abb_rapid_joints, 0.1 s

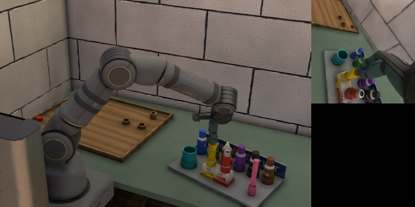R joints 67 31 13 87 35 59 -95, 394 -335 1009, 0 0 -100, 94 35 0, 0, tips 13 33 105, 20 42 106, 5 44 105. Torso joints 577. Base. Camera -744 -634 1692, 82 36 -44, 41 -91 2
MoveAbsJ [67.4,30.5,12.6,87.0,34.9,59.2,-94.6], vmax, fine, tool0;
g_MoveTo 0.0;
Set_thumb [12.9,33.4,104.9];
Set_index [19.7,42.3,105.5];
Set_middle [5.4,43.9,105.5];
Set_torso [577.3];
Set_base [0.0,0.0,0.0];

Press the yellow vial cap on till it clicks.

MoveAbsJ [67.5,30.9,12.6,87.3,35.0,58.7,-95.1], vmax, fine, tool0;
Set_thumb [12.9,39.4,102.8];
Set_index [18.7,39.3,104.5];
Set_middle [5.4,41.9,104.5];
Set_base [-0.1,0.1,0.0];
